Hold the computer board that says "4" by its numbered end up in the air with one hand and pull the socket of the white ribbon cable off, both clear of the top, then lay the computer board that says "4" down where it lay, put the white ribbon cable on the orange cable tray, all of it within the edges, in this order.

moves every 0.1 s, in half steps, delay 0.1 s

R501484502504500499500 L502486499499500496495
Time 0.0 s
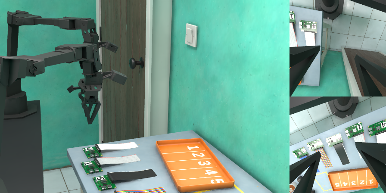C518 R460607524499600499474501596066 L447600609499600501474499597066

R499496517505498494500 L496488495490498493500
R497514540507498490500 L488492489477496486490
R493536575510494485500 L480498483462494478500
R489552605513492480500 L475498478449490469491
R487560620514490477500 L471502473440488467500
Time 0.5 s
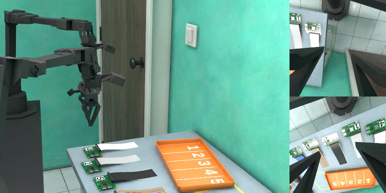C518 R460612530504600500473501596066 L446602606504599489473511596043

R488566624514490475500 L470504467436488465492
R488564624514488475500 L469504465434486465500
R491560628514488475500 L471502465434486465491
R490560630516488475500 L473504466434484467500
R490566630516490475500 L474506468434484467496
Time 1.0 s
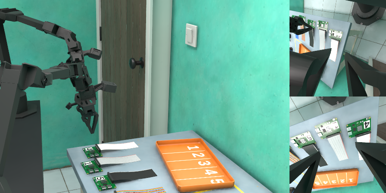C518 R457628553519598507466500594066 L439607600525583451474555579026

R492564615515492479500 L476506474440482472500
R497554588512492484500 L482502480450482477495
R504542565511494488500 L485498486458484483500
R513536552510496491500 L487498485462486484500
R516532541 L488498487465490487500
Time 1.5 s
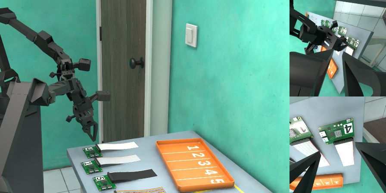C518 R455643571529595513461499592066 L434611594542556428482582554017

R517528528507500494500 L490502488471492492500
R514514521 L493500490476492497500
R513500515 L496502493485494500497
hold
L499498496496500501500
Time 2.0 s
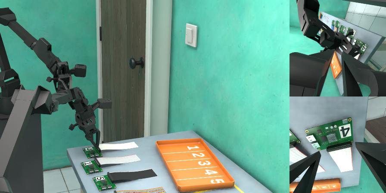C518 R457651575531594514460500592066 L433612593548542423485590540014

hold
L499496498
hold
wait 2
R508486512508502500500
R510492514509502502500
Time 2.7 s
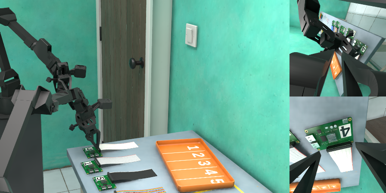C518 R457651575531594514460500592066 L433612592547542423484590540014

R513502515
R516510512
R517508514
R514502513
hold
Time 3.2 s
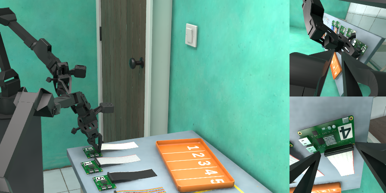C518 R459655575530594515461498592066 L433612592547542423484590540014

R508486512506500498460
R506482513506500498460
R505482511506500498490
R505482509506500498490
R505482509506500498490
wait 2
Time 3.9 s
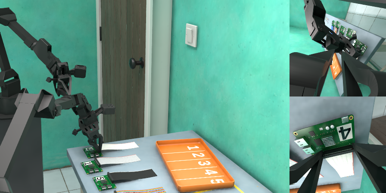C518 R459656576531594516461497592054 L433612592547542423484590540014

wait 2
R501440512508500498500
R498398515510500497500
R498360515
R497332511516498497500 L503492495
R497326497523498502500 L514490477
R500338477529500506500 L528486452499498496500
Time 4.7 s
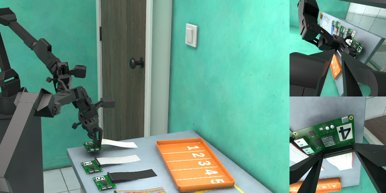C518 R459648576531594514461499592054 L433612592547542423484590540014

R499360452536502510500 L543480419
R499378434546502514500 L548480394
R495390418553502516500 L547482384
R489400414554502515500 L544486385
R489418426548502513500 L539486405
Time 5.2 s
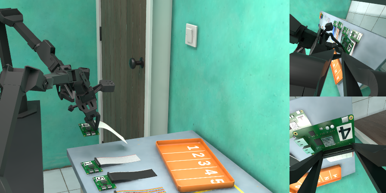C518 R458628566523591533462477590054 L439612578548543423484590540014

R491434446536500508500 L534486430
R494450471524500505500 L525484457
R496458487
L509484489496500495500
hold
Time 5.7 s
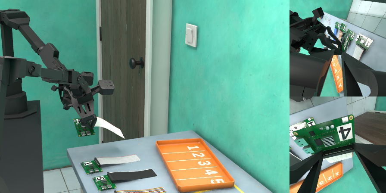C518 R456622555517585550465458584054 L444612565548543423484590540014

hold
R503460503 L504484493
hold
hold
hold
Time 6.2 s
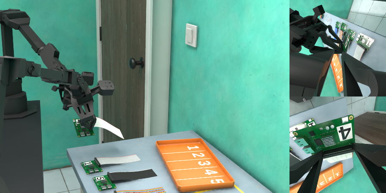C518 R456622555516585550465458584054 L444612565549542423484590540014

hold
hold
hold
hold
hold
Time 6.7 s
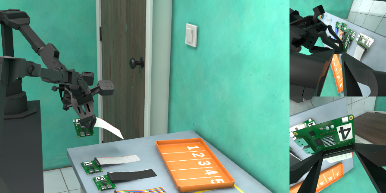C518 R456622555516585550465458584054 L444612565549542423484590540014

hold
hold
hold
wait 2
L498500486498502499500
L496516478496502499500
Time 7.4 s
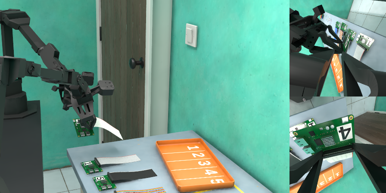C518 R456622555516585550465458584054 L444612565549542423484590540014

L498528465493504498500
L504534455
L515532450
L526522445
L528510446
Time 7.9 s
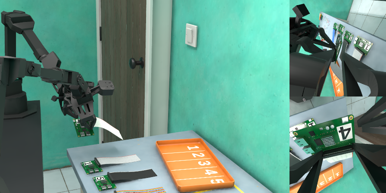C518 R456622555516585550465458584054 L445621559547542422485591539014

L526502453
L520492467
L515486479497500497500
hold
hold
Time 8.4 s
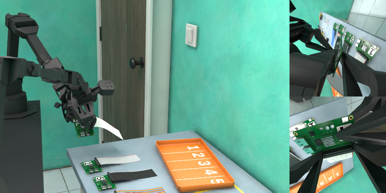C518 R456622555516585550465458584054 L448624553547541422484591539014

hold
L505482490497502497486
hold
hold
hold
hold
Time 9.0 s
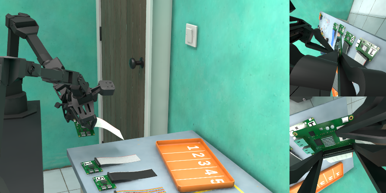C518 R456622555517585550466458584054 L448624553547542422484591539000

hold
R505450511518500497500 L502496501498498501500
R513440515524500497500 L501508510497496503500
R517434516534502501500 L502518514496492507500
R516430512538502501500 L500524515493492510500
R517428510538504503500 L500522513491492511500
R519424507536504502500 L501520510492494509500
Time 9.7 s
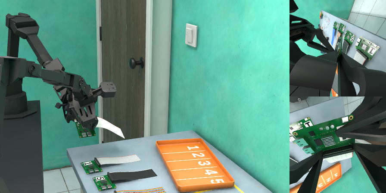C518 R457622556515582556465451580054 L449624554548541422483591537001

L500516508
R518422505522506498500 L498516507
R518422505510506493500 L498516507503496510500
R516424506499506488500 L497516505508496512500
R519422507489506484500 L498516507512496513500
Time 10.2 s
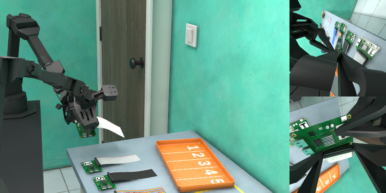C518 R457622556513578561466445577054 L449625554549538422482592534001

R524422512486504481500 L501518510515496514500
R525430514484504482500 L500528513519496515500
R525434514486504481500 L498534513519496515500
R525436514493502483500 L495534512517496514500
hold
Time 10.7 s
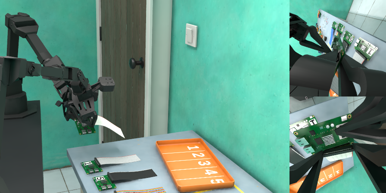C518 R457620555519587545465463586055 L449623554547545424478589539002

R523438514 L495536510
R520446513510500493490
R510458505507500496460
R506464505507500496460 L499494498
R506466505507500496489
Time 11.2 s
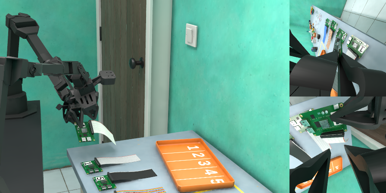C518 R459616556523587543463467587011 L448628555546552428472586544000

R504466505
R501478504506500498500 L503480497497500497500
hold
hold
hold
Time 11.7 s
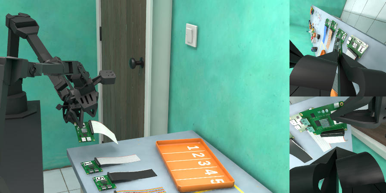C518 R460616556524587543463467587000 L448628555545552428472585544000

hold
hold
hold
hold
hold
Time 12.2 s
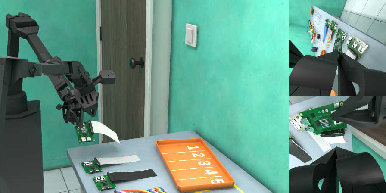C518 R460616556524587543463467587000 L448629555545552428472585544000

hold
hold
hold
hold
hold
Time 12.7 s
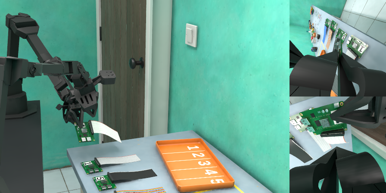C518 R460616556524587543463467587000 L448629555545552428472585544000

hold
hold
hold
hold
hold
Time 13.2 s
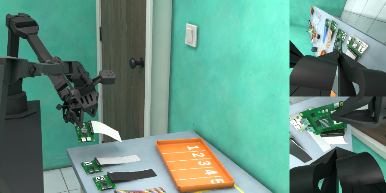C518 R460616556524587543463467587000 L448629555545552428472585544000

hold
hold
hold
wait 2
R501478504506500498540 L502470491493502492500
R501478502506500500540 L500460487490506486500
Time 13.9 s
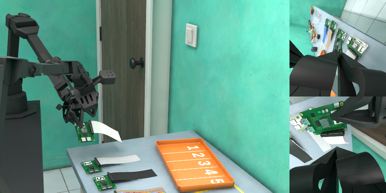C518 R460616556524587543463467587003 L448629555545552428472585544000

R496476495506498507540 L497452484486508481500
R492472486508496512523 L496448485484508480500
R489470476508492521500 L496450487486506481500
R485462471510492526500 L499454488487504485500
R486462475512494526500
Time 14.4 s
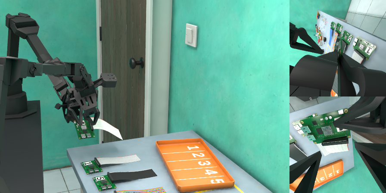C518 R458617554515589544463464586063 L448625553547544423483590541000

R489464482510496520500 L498464492
hold
L496468495494502495500
hold
L498468494
